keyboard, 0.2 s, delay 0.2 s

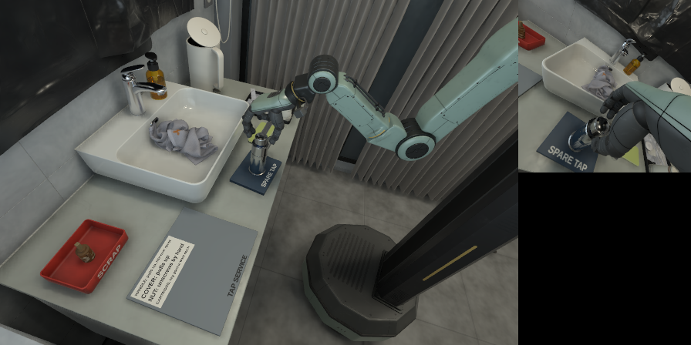R 58 511 626, -2 100 0, -91 -2 42, 54, tips 19 19 149, 31 93 150, 8 91 150, -13 49 73. Base. Camera 684, 7 74 67, 100 -10 0

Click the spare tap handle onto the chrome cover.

> d7 r21 w4 k5 e2 j3 z30 thumb 0 -6 0 index 0 7 0 middle 0 7 0
